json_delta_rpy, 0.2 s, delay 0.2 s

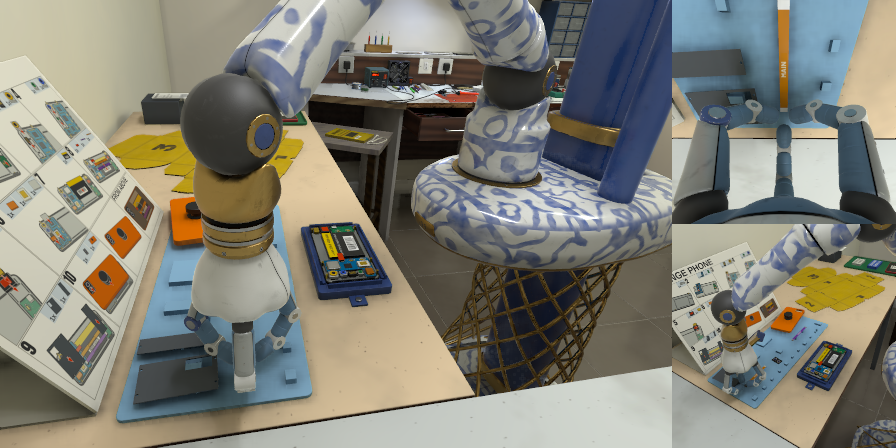R 574 244 23, 1 -1 -100, -76 65 -2, 14, tips 0 -15 133, 13 7 133, -13 8 132. Base. Camera 616 563 360, -35 -81 -47, -93 37 5

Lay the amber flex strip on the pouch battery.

{"arm": {"position": {"x": 0.2, "y": -1.1, "z": -4.2}, "rotation": {"roll": 0.5, "pitch": 0.6, "yaw": 0.0}}}
